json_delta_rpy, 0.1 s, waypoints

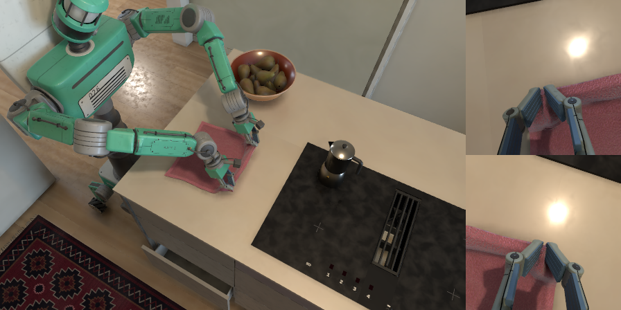R 717 -103 50, 45 2 -89, 4 -100 0, 5. L 712 114 52, 45 1 -89, 4 -100 0, 5. Base. Camera 1013 -640 1166, -26 49 -83, 88 47 0

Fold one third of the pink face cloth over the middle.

{"right": {"position": {"x": -26.8, "y": -2.3, "z": 14.5}, "rotation": {"roll": 0.0, "pitch": -6.2, "yaw": -0.5}, "grip": 0.00}, "left": {"position": {"x": -27.3, "y": 0.7, "z": 14.5}, "rotation": {"roll": 0.6, "pitch": -6.4, "yaw": 0.0}, "grip": 0.03}, "base": {"forward": -0.2, "left": -0.9, "turn_left": 0.0}}
